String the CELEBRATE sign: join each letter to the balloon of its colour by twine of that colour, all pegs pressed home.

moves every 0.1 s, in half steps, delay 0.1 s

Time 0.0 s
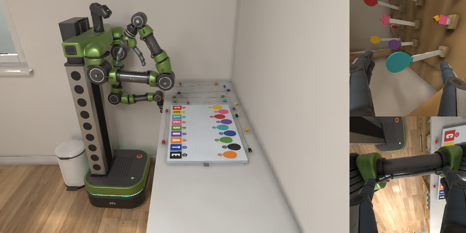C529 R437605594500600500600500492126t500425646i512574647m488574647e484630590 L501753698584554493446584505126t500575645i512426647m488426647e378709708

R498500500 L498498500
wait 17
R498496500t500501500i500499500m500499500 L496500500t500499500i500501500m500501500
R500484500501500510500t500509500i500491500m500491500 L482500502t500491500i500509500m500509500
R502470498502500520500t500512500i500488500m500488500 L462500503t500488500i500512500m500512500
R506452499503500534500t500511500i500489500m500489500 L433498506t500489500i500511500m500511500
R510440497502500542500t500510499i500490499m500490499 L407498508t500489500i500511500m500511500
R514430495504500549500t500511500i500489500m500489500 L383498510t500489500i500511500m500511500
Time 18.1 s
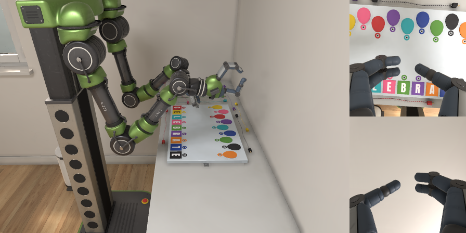C529 R560578467590457497457410501025t500478630i512520631m488520631e442649471 L527650545542591501495504400025t500521629i512479631m488479630e436651579

hold
hold
hold
hold
hold
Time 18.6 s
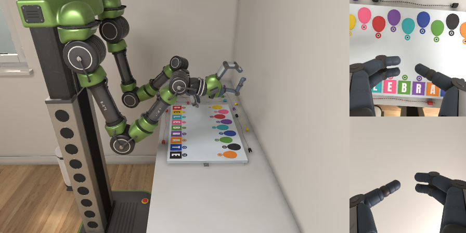C529 R560578467590457497457410501025t500478630i512520631m488520631e442649471 L527650546542591501495503400025t500521629i512479631m488479630e436650579

hold
hold
L496502520498492502500
L494506542495482506500
L492508568493468509500
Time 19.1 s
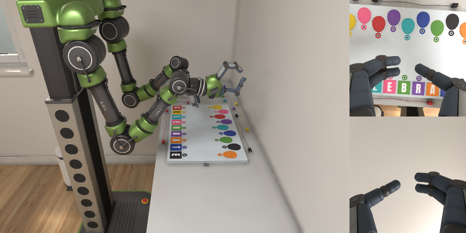C529 R560578468590457497457410501025t500478630i512520631m488520631e442649471 L527650547542591501497503400025t500521629i512479631m488479630e436651579

L490512587491460513500
L489512599489454515500
L489514605489452515500
L489514607489450513500
L489516607491450513500
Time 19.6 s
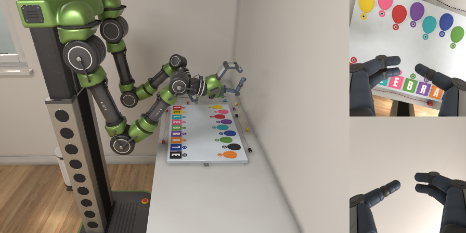C529 R560578468590457497457410501025t500478630i512520631m488520631e442649471 L525652562534594505521498402025t500521629i512479631m488479630e433651581

L489518607491450513500
L489518607491450513500
L489520607491450513500
L489520605491450513500
L489522605489450513500
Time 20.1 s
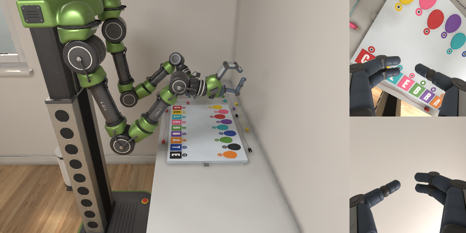C529 R560578468590457497457410501025t500478630i512520631m488520631e442649471 L523656585522597507555494417025t500521629i512479631m488479630e430651583

L489524605489450513500
L489528603489450513500
L489530603491450513500
L489536601491450513500
L487538599489450513500
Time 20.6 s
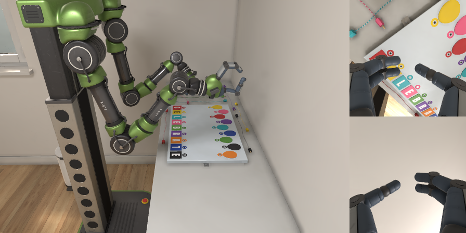C529 R560578468590457497457410501025t500478630i512520631m488520631e442649471 L521661604511599505578494438025t500521629i512479631m488479630e432651585

L487542597489450511500
L488544595489452511500
L490546587491454511500
L489544577491460511500
L491538561493466509500
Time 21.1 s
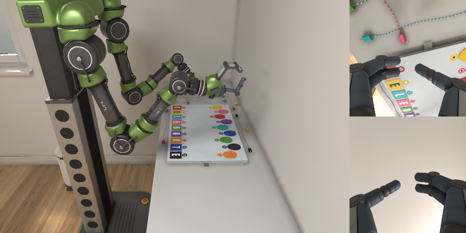C529 R560578468590457497457410501025t500478630i512520631m488520631e442649471 L519671624501600499595498470025t500521629i512479631m488479630e435651589

L492528547493474505500
L493518530498484504500
hold
hold
L498498500500498500500
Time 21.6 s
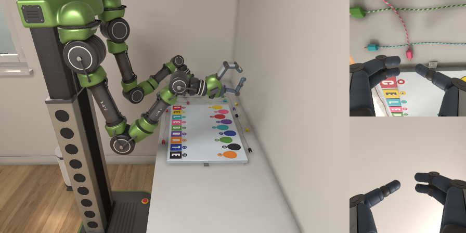C529 R560578468590457497457410501025t500478630i512520631m488520631e442649471 L518675632498600495599501484025t500521629i512479631m488479630e435650591

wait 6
L498498498
hold
hold
L502524500500504500500
L506550501500506500500
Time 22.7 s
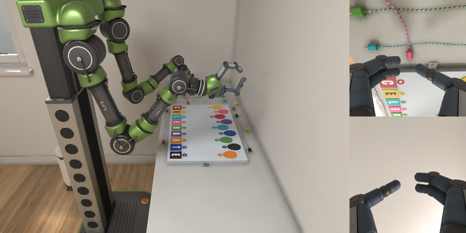C529 R560578468590457497457410501025t500478630i512520631m488520631e442649471 L518676632498600495599501484025t500521629i512479631m488479630e435650591

L506568501
L502568500
L500554500
L498538500
L498526500
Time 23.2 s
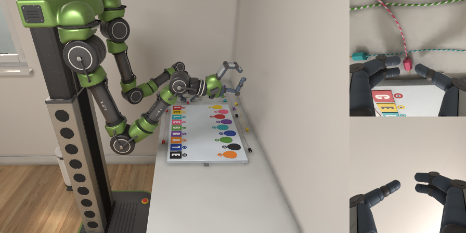C529 R560578468590457497457410501025t500478630i512520631m488520631e442649471 L519688632497600495598502482025t500521629i512479631m488479630e434651589

L498518500
L498512498
hold
hold
hold
Lt500496500i500505500m500505500
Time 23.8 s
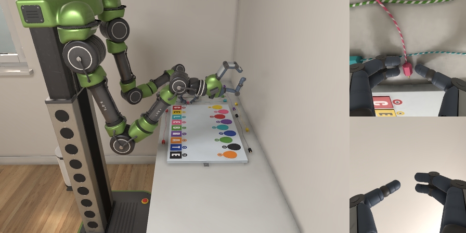C529 R560578468590457497457410501025t500478630i512520631m488520631e442649471 L519690632498600495598501482025t500521629i512479630m488479630e433651589

hold
hold
Lt500496501i500504501m500505501
Lt500496501i500504501
Lt500496501i500504501m500505500
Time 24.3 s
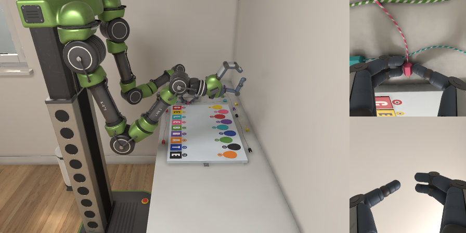C529 R560578468590457497457410501025t500478630i512520631m488520631e442649471 L519690632498600495598501482013t500515629i512485630m488486631e433651589

Lt500501500i500505500m500501499
Li500505500m500500499
Li500505500
L498502500t500501501i500505501
hold
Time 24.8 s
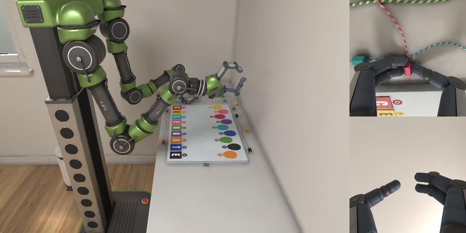C529 R560578468590457497457410501025t500478630i512520631m488520631e442649471 L519690632498600495598501482010t500516629i512491630m488486631e433651589

Lt500501501i500505500
Li500505500
Li500505500
Li500505500
Lt500499500i500501500m500501500
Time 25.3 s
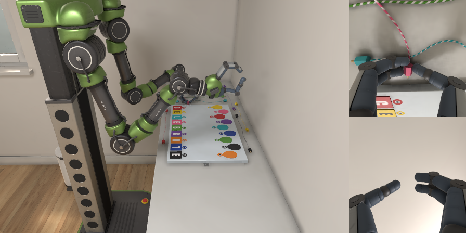C529 R560578468590457497457410501025t500478630i512520631m488520631e442649471 L519690632498600495598501482009t500517629i512495631m488486630e433651589

L498504500500502500500t500497498i500502498m500502499
Lt500496498m500503499
L498498500
L498488498
L498468502498500498500
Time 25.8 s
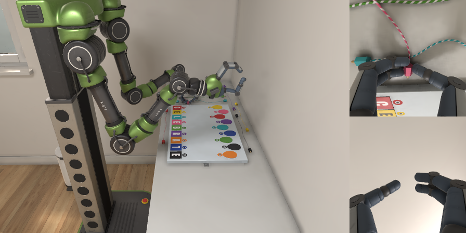C529 R560578468590457497457410501025t500478630i512520631m488520631e442649471 L519689632498600495598501481008t500516628i512494630m488487630e433651589

L497444508497502492500
L494414518493502485500
L491388531490504479500t500499500i500502500m500501500
L488370545488506473500
L486364563490506471500
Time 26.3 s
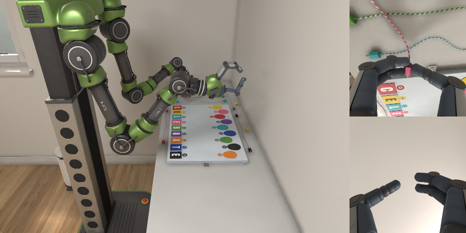C529 R560578468590457497457410501025t500478630i512520631m488520631e442649471 L518673636508599491597491480006t500515628i512495631m488488630e435650592

L483366575490506471500i500502499
L483370585490504471500
L482374591490504471500t500498499i500503498m500502499
L482378595492506471500t500499500i500502499m500501500
L479380599492506471500
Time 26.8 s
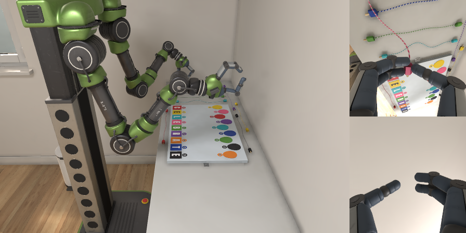C529 R560578468590457497457410501025t500478630i512520631m488520631e442649471 L516651650525596485593472478006t500515628i512495631m488488630e440648602

L479382601492506471500m500501499
L479382601492506473500m500501499
L479382599494506473500
L479380597494506473500
L480378593494506473500
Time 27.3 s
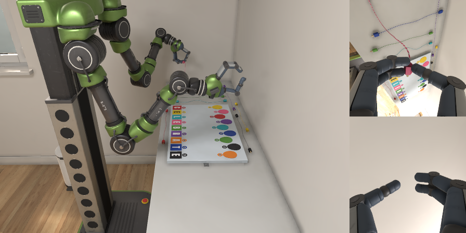C529 R560578468590457498457410502025t500478630i512520631m488520631e442649471 L513626671543588478585452476006t500515629i512495631m488488630e444638626

L480374587492508473500t500498499
L479370578492508473500i500503498m500502499
L479364560492512471500
L479358536490514471500t500498499
L478360498491520469500
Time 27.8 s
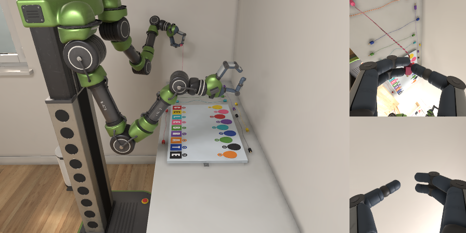C529 R560578468590457497457410502025t500478630i512520631m488520631e442649471 L510600686557577470573437473006t500514629i512496631m488488630e444624645

L482372452489524471500
L484396410489528471500
L487424378488530475500t500497499
L488450360488530477500
L489470352488530479500i500503498
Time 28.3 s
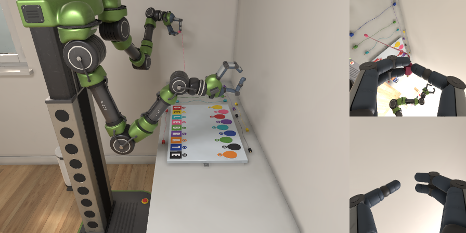C529 R560578468590457497457410501025t500478630i512520631m488520631e442649471 L507580670563563455555423468005t500514628i512496631m488488630e444623646

L489482348488530479500t500497499m500503499
L489492346488530481500
L490496344488530481500
L492500345488528481500i500504498
L492502345488528481500
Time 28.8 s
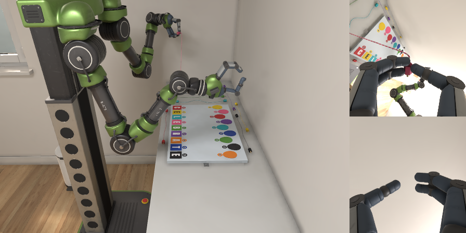C529 R560578468590457497457410501025t500478630i512520631m488520631e442649471 L506578641560551439537414465005t500514628i512496631m488488631e445633633

L492502345488528481500
L492502345488528481500t500497499
L490502344488526481500
L490502344488526481500
L490502344486524481500
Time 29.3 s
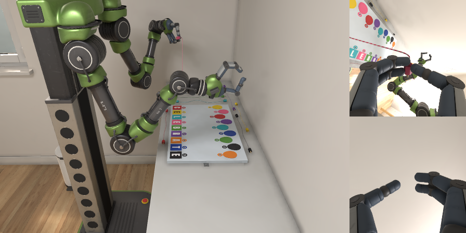C529 R560578468590457497457410501025t500478630i512520631m488520631e442649471 L505579610554539425520408467004t500513628i512496631m488488631e444643615

L491502351486522481500
L490500359488520481500
L491500377489516483500
L489500395491514487500
L491500423493510491500
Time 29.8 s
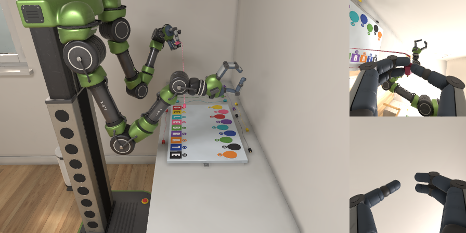C529 R560578468590457497457410501025t500478630i512520631m488520631e442649471 L503579584547526416505404472004t500513628i512496631m488488631e439649598

Lt500498499i500503498
L494498479
L497498494
hold
hold
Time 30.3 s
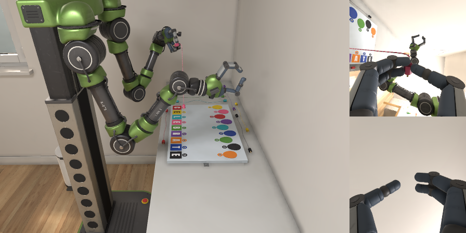C529 R560578468590457497457410501025t500478630i512520631m488520631e442649471 L503579578546524414502403474005t500514628i512496631m488488631e437650594

hold
hold
hold
hold
hold
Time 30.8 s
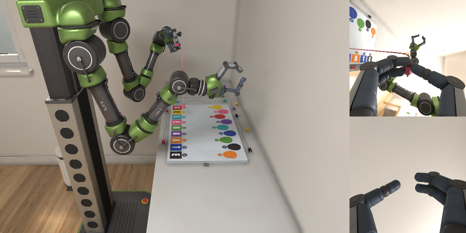C529 R560578468590457497457410501025t500478630i512520631m488520631e442649471 L503579578545524414502403474005t500514628i512496631m488488631e437650594

L498500472501508494500
L497500442501518490500
L496500403503528484500
L495500377504534482500
L494500361506536480500
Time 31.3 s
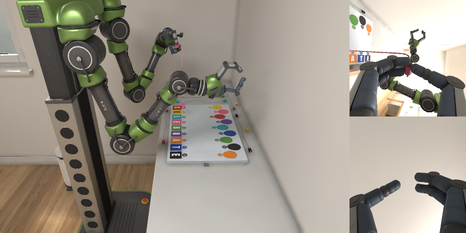C529 R560578468590457497457410501025t500478630i512520631m488520631e442649471 L503579566537522410493404474005t500514628i512496631m488488631e438650591

L493504353508534479500
L491514351510528479500t500497499
L493528357514522477500i500504498
L499554375520512478500
L508578404526500476500
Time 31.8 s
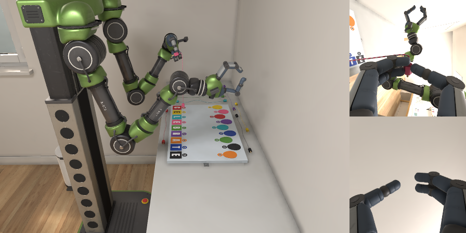C529 R560578468590457497457410501025t500478630i512520631m488520631e442649471 L502583538523525406474408470004t500513629i512496631m488488631e438650585

L532592459530488477500
L553592511534478479500
L571578558534470481500
L583564586534466481500
L588550598532462483500
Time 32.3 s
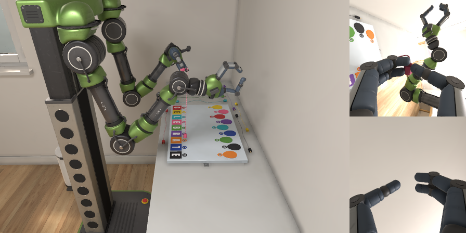C529 R560578468590457497457410501025t500478630i512520631m488520631e442649471 L512599539539539417468421447004t500513629i512496631m488488631e435651584

L587544602532462483500
L586544600531460485500
L582544598531460485500
L580548593531460485500
L578552591533460487500
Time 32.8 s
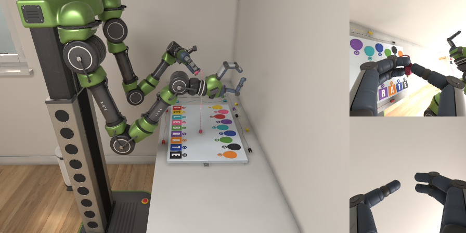C529 R560578468590457497457410501025t500478630i512520631m488520631e442649471 L530609559563549440477438425004t500513629i512496631m488488631e438650587

L575558587533460487500
L573562585533460489500
L569570578533460489500
L568574574533460489500
L564582570533460489500
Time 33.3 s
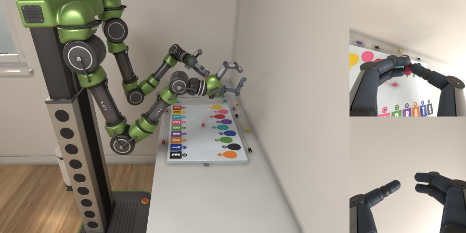C529 R560578468590457497457410501025t500478630i512520631m488520631e442649471 L546621576579553470495457410004t500513629i512496631m488488631e436650586

L560588566535460489500
L553596559535462489500
L548604552537462489500
L541612542537462491500
L533622533537462491500
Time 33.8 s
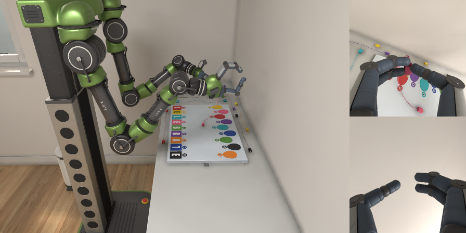C529 R560578468590457497457410501025t500478630i512520631m488520631e442649471 L557640589586551504517479404004t500513629i512496631m488488631e430651584

L524630524537464491500
L519634516537466489500
L511632509537468491500
L508620505533472491500
L502600502529478492500
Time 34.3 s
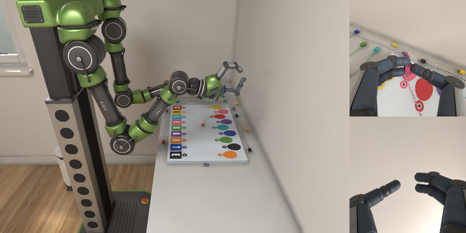C529 R560578468590457497457410501025t500478630i512520631m488520631e442649471 L561665593584541535538500407004t500513629i512496631m488488631e422651582

L498576500521484492500
L496548498514490495500
Lt500498499i500503498
hold
hold
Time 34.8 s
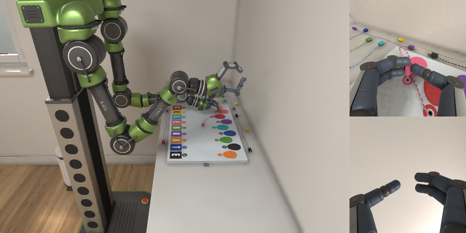C529 R560578468590457497457410501025t500478630i512520631m488520631e442649471 L561675593583534545545508411004t500513629i512496631m488488631e421651582

hold
L496508502496500498500
L494516501494498497500
L496522502
L500520502
L502516502
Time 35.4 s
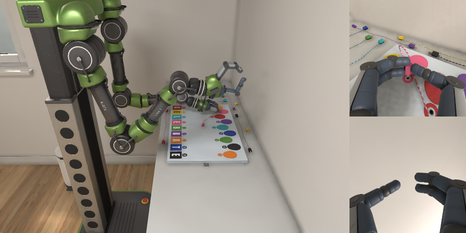C529 R560578468590457497457410501025t500478630i512520631m488520631e442649471 L561678593583535545545506411004t500513629i512496631m488488631e421651582

L504510502
L502508502
L500506502
L494506499
L488508495
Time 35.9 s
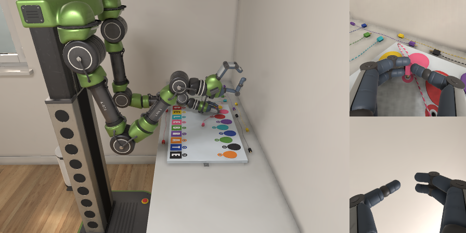C529 R560578468590457497457410501025t500478630i512520631m488520631e442649471 L562680594583534545546506411004t500513628i512496631m488488631e421651582

L485510493
L483512492t500497499i500504497
L485514493500500500500
L486516495
L490518495i500503498
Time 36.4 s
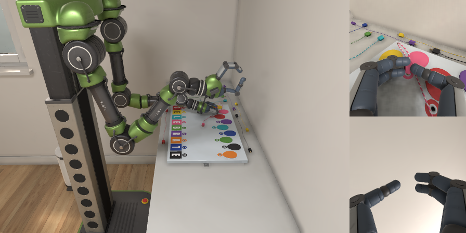C529 R560578468590457497457410501025t500478630i512520631m488520631e442649471 L560680593583534545546505411003t500513628i512496631m488489630e420651582

L492516497
hold
hold
hold
L496506500t500499499i500501499m500500499
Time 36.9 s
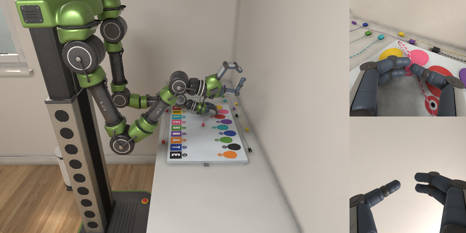C529 R560578467590457497457410501025t500478630i512520631m488520631e442649471 L559681592583533545546505411003t500513628i512496630m488490630e419651582

L496500500500500500500t500503500i500494500m500496500
L496496500t500507501i500486500m500492500
L498490498498500500500t500509502i500484501m500491501
L503470494495502508500i500485501
L509452491492502517500i500492501
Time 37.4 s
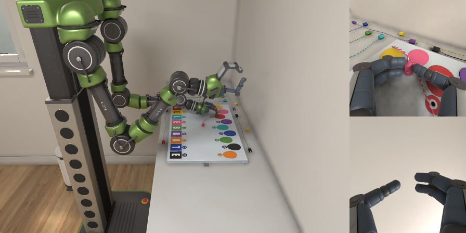C529 R560578468590457497457410501025t500478630i512520631m488520631e443649471 L559680592583534545546505411020t500519629i512484630m488482630e419651582

L522452484490502527500i500498500m500498500
L530468479489500529500
L528492482490500523500
L517510489
L506524499497500506500
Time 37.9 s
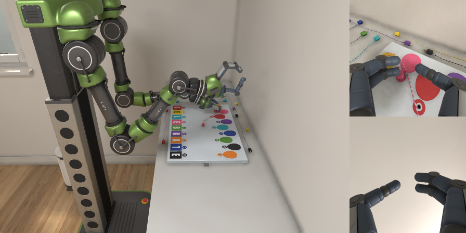C529 R560578468590457497457410501025t500478630i512520631m488520631e442649471 L564675589577549541544506410025t500522630i512479631m488480631e427651582

L498532504
L497532506
L499532508m500499502
L497530508
L493530507m500497505
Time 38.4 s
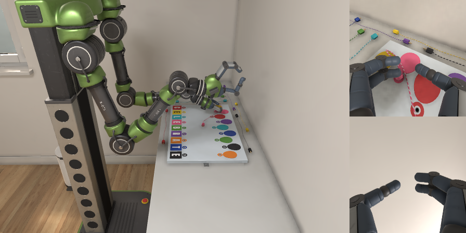C529 R559578467590457497457410501025t500478630i512520631m488520631e442649471 L564676589577549542544507411024t500522630i512479631m488482627e428651582

L490528501m500496506
L488528495m500494507
L493526493m500493508
L500520496m500493507
L502520500m500493507
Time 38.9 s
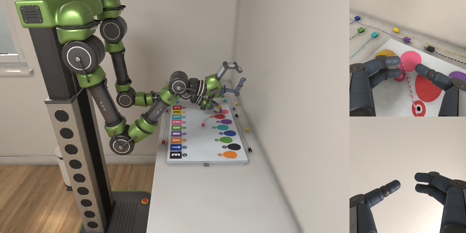C529 R560578467590457497457410501025t500478630i512520631m488520631e443649471 L564677589576549542544507411024t500522630i512479631m488481628e427651582

L502520504
Lm500493507
hold
Lm500493508
Lm500492508
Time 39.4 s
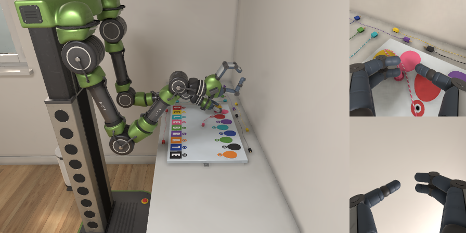C529 R559578467590457497457410501025t500478630i512520631m488520631e442649471 L564677589576550542544507411025t500522630i512479631m488481629e427651582

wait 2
L500510504m500491508
L496498500
L488492497m500490508
L481484492500500498500
L469472489
L461458483498498500500m500493502
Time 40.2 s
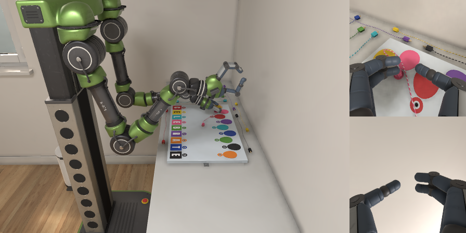C529 R560578467590457497457410501025t500478630i512520631m488520631e443649471 L562676588576550541544507411027t500522630i512479631m488476636e425652582

L462450479492496505500m500502497
L468450475481490512500m500507494
L474454474472484520500
L475460470467480527500m500505497
L473470464465478529500
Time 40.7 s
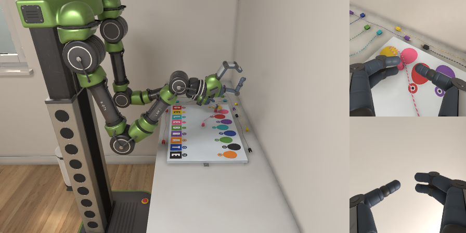C529 R560578468590457497457410501025t500478630i512520631m488520631e442649471 L556667584570559540549501413026t500522630i512479631m488478632e424651582

L469480459463478531500m500501499
L468490453463476531500
L466498451465476533500
L466502451465474533500
L468508451467474533500
